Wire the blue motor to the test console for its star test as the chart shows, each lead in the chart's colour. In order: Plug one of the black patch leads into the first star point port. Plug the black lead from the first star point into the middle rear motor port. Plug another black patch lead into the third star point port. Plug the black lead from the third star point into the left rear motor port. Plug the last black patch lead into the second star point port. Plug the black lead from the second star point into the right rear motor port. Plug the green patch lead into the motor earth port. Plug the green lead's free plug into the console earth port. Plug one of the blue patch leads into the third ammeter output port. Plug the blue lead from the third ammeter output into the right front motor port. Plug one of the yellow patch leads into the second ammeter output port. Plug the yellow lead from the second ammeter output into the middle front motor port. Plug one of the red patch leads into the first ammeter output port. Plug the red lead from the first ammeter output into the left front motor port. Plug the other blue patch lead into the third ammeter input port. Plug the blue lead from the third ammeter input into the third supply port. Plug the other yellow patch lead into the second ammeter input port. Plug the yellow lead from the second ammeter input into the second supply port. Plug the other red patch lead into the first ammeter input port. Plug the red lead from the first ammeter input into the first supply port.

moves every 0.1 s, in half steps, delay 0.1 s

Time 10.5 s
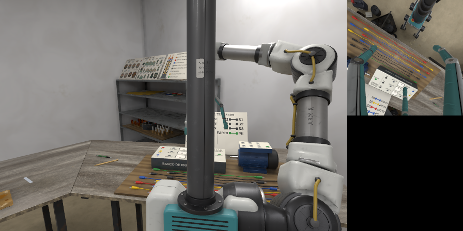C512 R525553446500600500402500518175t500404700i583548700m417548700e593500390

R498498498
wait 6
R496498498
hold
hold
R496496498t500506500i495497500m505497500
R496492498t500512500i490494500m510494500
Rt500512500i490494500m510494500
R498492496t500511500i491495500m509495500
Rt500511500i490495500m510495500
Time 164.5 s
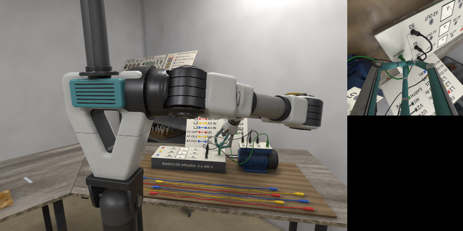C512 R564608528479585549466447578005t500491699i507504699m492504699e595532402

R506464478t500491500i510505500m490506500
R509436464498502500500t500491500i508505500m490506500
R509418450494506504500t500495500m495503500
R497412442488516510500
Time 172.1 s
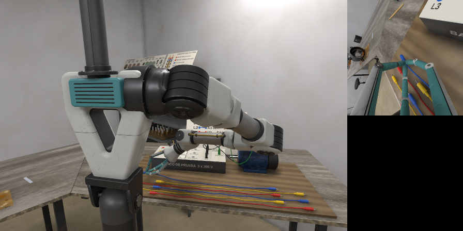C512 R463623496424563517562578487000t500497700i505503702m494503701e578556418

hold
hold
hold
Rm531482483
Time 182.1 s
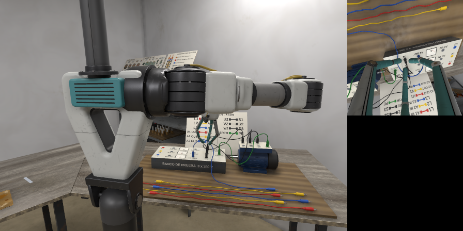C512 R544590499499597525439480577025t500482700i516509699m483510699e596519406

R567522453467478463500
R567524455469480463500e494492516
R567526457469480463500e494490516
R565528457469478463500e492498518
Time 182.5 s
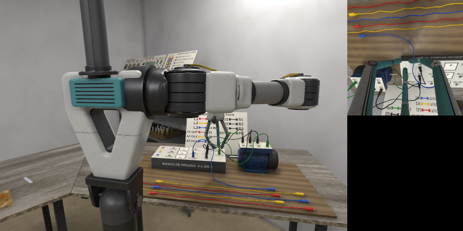C512 R558594490519598507428509569025t500482700i516509699m483510699e594517409

R563528455467478463500e492500518
R565530455469478465500
R563532453469480465500
R565534453469480465500
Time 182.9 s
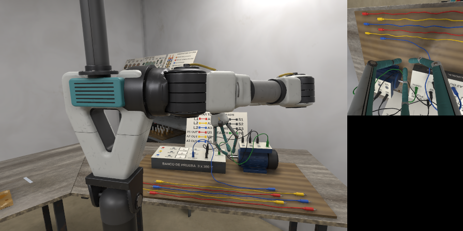C512 R568598483535594495424531558025t500482700i516509699m483510699e593518412

R563538453469480463500
R565542455469478463500
R563550453469478463500
R563558453469478463500
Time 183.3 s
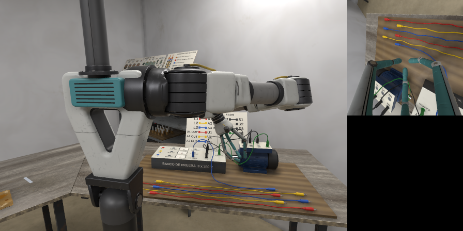C512 R580604476553583486427554542025t500482700i516509699m483510699e592521414

R561570455469478463500
R557582459469480465500e482542522
R549586467475484473500e482542520
R539584473484488482500e486538512
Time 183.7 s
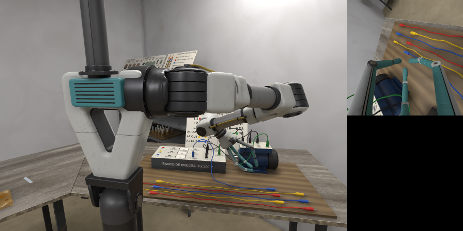C512 R591614469570568479436573523025t500482700i516509699m483510699e589527417

R528570483492494490500
R518556488
R508534494
R502518496
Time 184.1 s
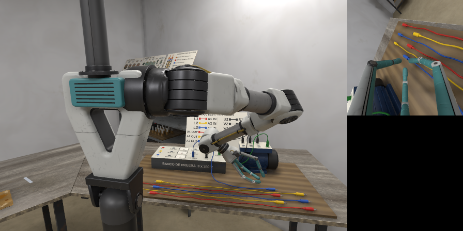C512 R596625466575563478439578517025t500482700i516509699m483510699e588532418

hold
hold
hold
hold
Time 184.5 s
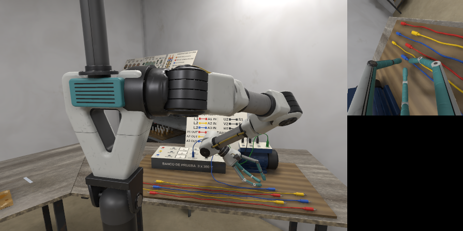C512 R597627466575563479439578517025t500482700i516509699m483510699e588532418

hold
R506504490500490500500t500504500i497498500m504498500
R516512482500482500500t500506498i494496498m506496498
R519520476500478500500t500502500i499499500m501499500
R518524478502480500500t500503499i498499499m502498499
R510526486502486500500t500509497i489494496m511494496
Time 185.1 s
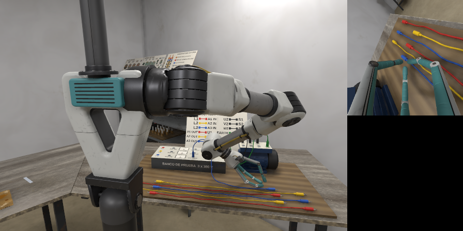C512 R599629464576563485438578512016t500486699i512507699m487507699e590532414

R504524494t500502500i498499500m502499500
R498522498500496500500t500506498i491495497m508495497
R496518500t500494502i506504503m494504503
R496512498
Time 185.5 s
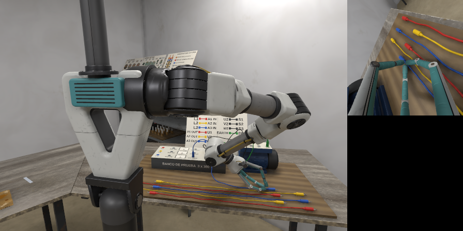C512 R600633463577563489438578509001t500492697i505503696m494503696e590534413

hold
Ri505503502m495504502
Rt500502501i501502502m499502502
Rt500504500i498500501m502500501
